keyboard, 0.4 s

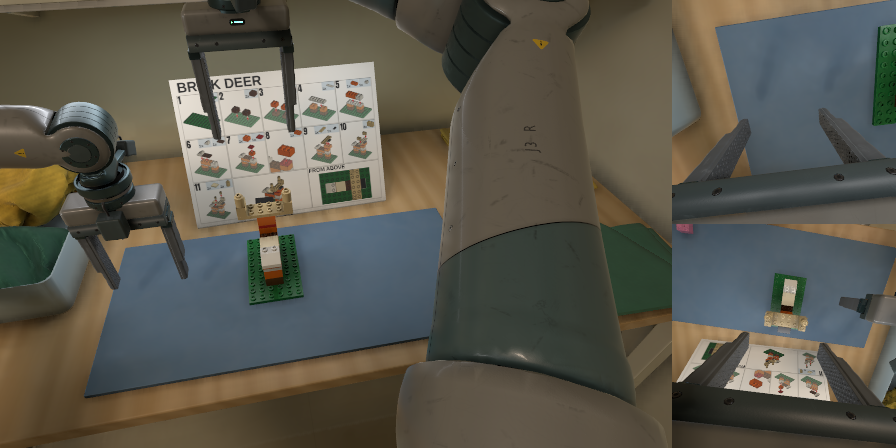R -126 297 554, 0 100 0, -98 0 -19, 100. L -317 514 446, 0 100 0, 98 0 20, 100. Camera 585, 0 67 74, 100 1 0

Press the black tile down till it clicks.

R> a1 f7 w3
